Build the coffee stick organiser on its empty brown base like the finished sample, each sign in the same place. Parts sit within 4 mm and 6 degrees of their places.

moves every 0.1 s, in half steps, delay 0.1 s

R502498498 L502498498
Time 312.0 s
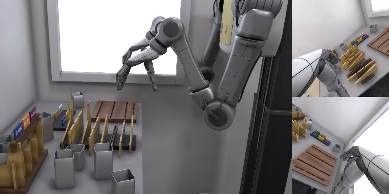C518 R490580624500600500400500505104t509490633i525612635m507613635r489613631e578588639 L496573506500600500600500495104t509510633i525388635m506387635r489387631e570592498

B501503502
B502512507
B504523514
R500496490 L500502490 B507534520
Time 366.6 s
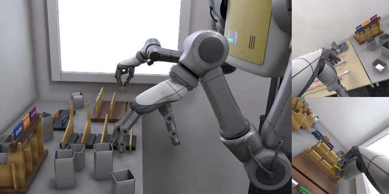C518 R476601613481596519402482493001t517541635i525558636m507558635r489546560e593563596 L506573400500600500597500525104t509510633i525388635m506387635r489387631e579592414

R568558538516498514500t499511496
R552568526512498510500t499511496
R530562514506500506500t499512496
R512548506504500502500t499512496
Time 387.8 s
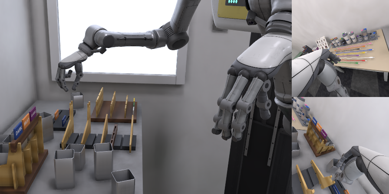C518 R428584535494600498414494449015t516535634i526567636m506566635r489543571e533535584 L545545369500600500574500567104t509510633i525388635m506387635r489387631e603564415

R526506498500470498500
R530508498500466496500
R532510496502464496500
R532510496502464496500
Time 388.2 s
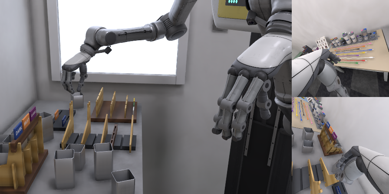C518 R434587535497600499428497431015t516535634i526567636m506566635r489543571e530526591 L545545369500600500574500567104t509510633i525388635m506387635r489387631e603564415

R530508496502464496500
R532508496502464494500
R532508496502464496500
R532510496502464496500e474470510
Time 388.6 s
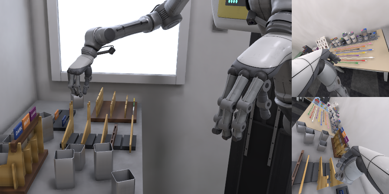C518 R440589534500600500450500414015t516535634i526567636m506566635r489543571e525515597 L545545369500600500574500567104t509510633i525388635m506387635r489387631e603564415

R532510496500464496500e474476506
R530508496500464494500e472480502
R532508496502464494500e472484500
R532508494502464496500
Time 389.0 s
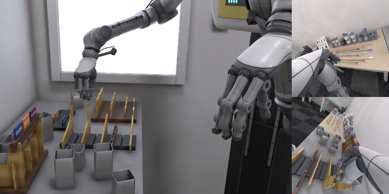C518 R447592533503600502476503403015t516535634i526567636m506566635r489543571e520509598 L545545369500600500574500567104t509510633i525388635m506387635r489387631e603564415

R532510494502464496500
R532510496502464496500
R530508496502466496500
R530508496502466496500
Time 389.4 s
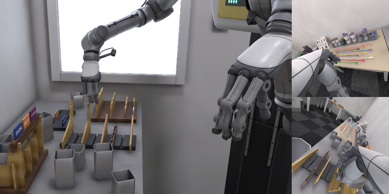C518 R454594532504600505503504400015t516535634i526567636m506566635r489543571e515507598 L545545369500600500574500567104t509510633i525388635m506387635r489387631e603564415

R532510496502464496500
R532510494502464496500
R532510496504464496500
R532510496504464494500
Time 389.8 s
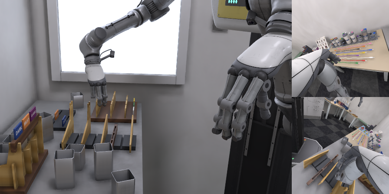C518 R460597532505600508530506405015t516535634i526567636m506566635r489543571e510507596 L545545369500600500574500567104t509510633i525388635m506387635r489387631e603564415

R532508496502464494500
R532508494502466496500
R532510494502466496500
R532510494502464496500
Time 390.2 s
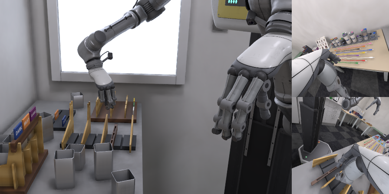C518 R467600531506599511555506417015t516535634i526567636m506566635r489543571e505507594 L545545369500600500574500567104t509510633i525388635m506387635r489387631e603564415

R532510496502464496500
R532508496502464496500
R532508496502464496500
R532510494502466496500
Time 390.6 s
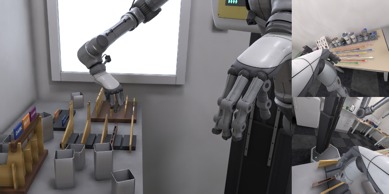C518 R473602530505599514576505435015t516535634i526567636m506566635r489543571e501508591 L545545369500600500574500567104t509510633i525388635m506387635r489387631e603564415

R532510494502466496500
R532510496502464496500
R532510496502464498500
R532510496504464496500
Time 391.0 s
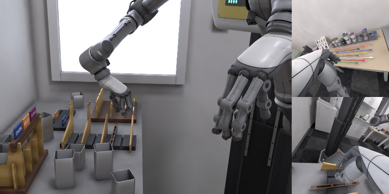C518 R480605529504598517591504459015t516535634i526567636m506566635r489543571e497511588 L545545369500600500574500567104t509510633i525388635m506387635r489387631e603564415

R534508494504466496500
R532508494502466496500
R530510496502466496500
R528510496502470498500
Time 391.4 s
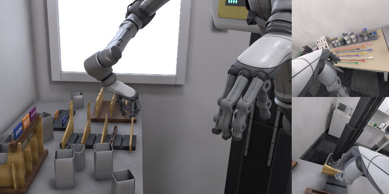C518 R486607529501598520599502485015t516535634i526567636m506566635r489543571e495514585 L545545369500600500574500567104t509510633i525388635m506387635r489387631e603564415

R522512498502478498500
R516516498500484498500
R510512498
R504502500500498500500
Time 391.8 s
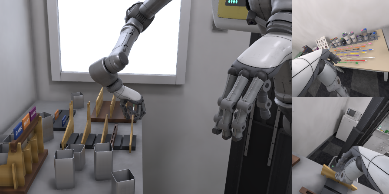C518 R490611528500598520600500500015t516535634i526567636m506566635r489543571e494517582 L545545369500600500574500567104t509510633i525388635m506387635r489387631e603564415

R502498500
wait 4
R504500502
hold
hold
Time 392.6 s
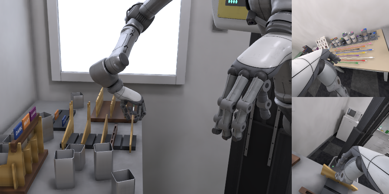C518 R491611528500598521600500500015t516535634i526567636m506566635r489543571e494518581 L545545369500600500574500567104t509510633i525388635m506387635r489387631e603564415

hold
R502498498e486490496
Re460468492
Re442452486
Re438450482
